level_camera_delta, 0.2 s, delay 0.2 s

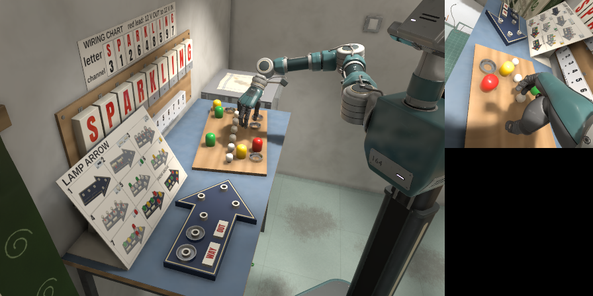R 133 656 1196, -2 100 -1, -62 -2 -79, 65, tips 15 7 125, 24 87 126, 6 87 125, -10 40 66, -21 39 60. Base. Camera 758, 2 55 83, 100 -3 0

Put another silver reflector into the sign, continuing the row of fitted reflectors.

R533507594500490499501t500500500i500500500m500500500r500500499l500500500 B500500500
